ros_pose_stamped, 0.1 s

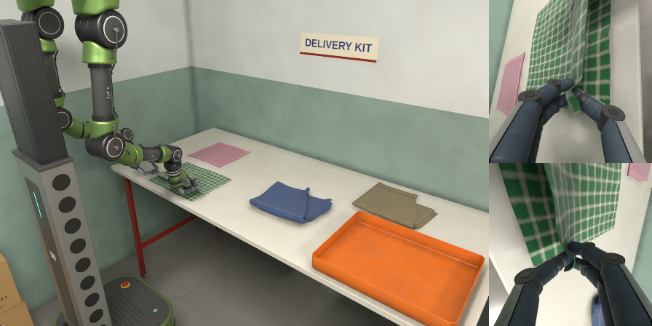R 419 -179 849, 69 0 -73, 73 1 69, 0, tips 0 -3 144, 12 5 146, -12 3 147. L 415 106 849, 58 -54 -61, -73 -1 -69, 0, tips 0 3 145, 12 -4 147, -12 -3 147. Base. Camera -550 -1393 1704, 67 61 -43, 67 -75 -2
right_pose: {position: {x: 0.4194, y: -0.1787, z: 0.8487}, orientation: {x: 0.655, y: 0.660, z: 0.261, w: 0.260}}
right_gripper: {position: 0.0000}
right_thumb: {thumb_x: 0.0000, thumb_y: -0.0034, thumb_z: 0.1442}
right_index: {index_x: 0.0115, index_y: 0.0047, index_z: 0.1464}
right_middle: {middle_x: -0.0115, middle_y: 0.0027, middle_z: 0.1469}
left_pose: {position: {x: 0.4155, y: 0.1058, z: 0.8490}, orientation: {x: -0.559, y: 0.702, z: -0.438, w: 0.064}}
left_gripper: {position: 0.0000}
left_thumb: {thumb_x: 0.0000, thumb_y: 0.0031, thumb_z: 0.1451}
left_index: {index_x: 0.0115, index_y: -0.0038, index_z: 0.1472}
left_middle: {middle_x: -0.0115, middle_y: -0.0034, middle_z: 0.1470}
base: {forward: 0.0000, left: 0.0000, turn_left: 0.000}

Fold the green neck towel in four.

right_pose: {position: {x: 0.4165, y: -0.1793, z: 0.8457}, orientation: {x: 0.655, y: 0.660, z: 0.261, w: 0.260}}
right_thumb: {thumb_x: 0.0000, thumb_y: 0.0220, thumb_z: 0.1278}
right_index: {index_x: 0.0115, index_y: -0.0165, index_z: 0.1352}
right_middle: {middle_x: -0.0115, middle_y: -0.0196, middle_z: 0.1347}
left_pose: {position: {x: 0.4118, y: 0.1058, z: 0.8457}, orientation: {x: -0.559, y: 0.703, z: -0.435, w: 0.064}}
left_thumb: {thumb_x: 0.0000, thumb_y: -0.0234, thumb_z: 0.1279}
left_index: {index_x: 0.0115, index_y: 0.0192, index_z: 0.1341}
left_middle: {middle_x: -0.0115, middle_y: 0.0190, middle_z: 0.1344}
base: {forward: 0.0002, left: 0.0000, turn_left: 0.000}
